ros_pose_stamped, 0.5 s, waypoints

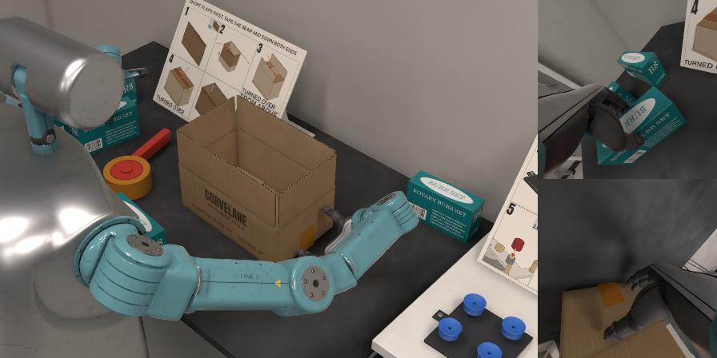R 569 -103 855, 11 95 -30, -69 -15 -71, 86, tips 15 -4 125, 21 97 125, 4 97 125. L 443 542 867, 0 -1 -100, -8 -100 1, 43, tips 15 -16 124, 21 -74 125, 4 -75 125. Base. Camera -268 -963 1984, 49 60 -64, 77 -64 0
right_pose: {position: {x: 0.5692, y: -0.1032, z: 0.8546}, orientation: {x: -0.736, y: 0.332, z: 0.178, w: 0.563}}
right_gripper: {position: 0.0864}
right_thumb: {thumb_x: 0.0148, thumb_y: -0.0041, thumb_z: 0.1246}
right_index: {index_x: 0.0211, index_y: 0.0972, index_z: 0.1252}
right_middle: {middle_x: 0.0040, middle_y: 0.0974, middle_z: 0.1251}
left_pose: {position: {x: 0.4428, y: 0.5419, z: 0.8671}, orientation: {x: 0.999, y: -0.039, z: 0.001, w: 0.003}}
left_gripper: {position: 0.0435}
left_thumb: {thumb_x: 0.0153, thumb_y: -0.0161, thumb_z: 0.1245}
left_index: {index_x: 0.0209, index_y: -0.0745, index_z: 0.1253}
left_middle: {middle_x: 0.0042, middle_y: -0.0748, middle_z: 0.1251}
base: {forward: 0.0000, left: 0.0000, turn_left: 0.000}

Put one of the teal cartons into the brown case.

right_pose: {position: {x: 0.5692, y: -0.1033, z: 0.8545}, orientation: {x: -0.736, y: 0.332, z: 0.179, w: 0.562}}
right_gripper: {position: 0.0868}
right_thumb: {thumb_x: 0.0149, thumb_y: -0.0044, thumb_z: 0.1246}
right_index: {index_x: 0.0210, index_y: 0.0975, index_z: 0.1252}
right_middle: {middle_x: 0.0040, middle_y: 0.0977, middle_z: 0.1251}
left_pose: {position: {x: 0.4483, y: 0.5254, z: 0.9536}, orientation: {x: 0.985, y: -0.174, z: 0.001, w: 0.003}}
left_gripper: {position: 0.0284}
left_thumb: {thumb_x: 0.0163, thumb_y: -0.0352, thumb_z: 0.1206}
left_index: {index_x: 0.0202, index_y: -0.0607, index_z: 0.1224}
left_middle: {middle_x: 0.0042, middle_y: -0.0667, middle_z: 0.1235}
base: {forward: -0.0004, left: -0.0002, turn_left: 0.000}
